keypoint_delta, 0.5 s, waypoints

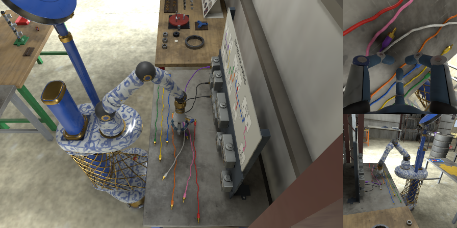R 12 1265 786, -4 92 -39, -90 -21 -38, 27, tips 0 -22 133, 18 10 133, -19 10 133. Base. Camera 1305, -2 81 59, 100 3 0

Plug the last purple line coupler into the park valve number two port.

R525501476506506527521511516t500499500i500500500m500500500 B500500500
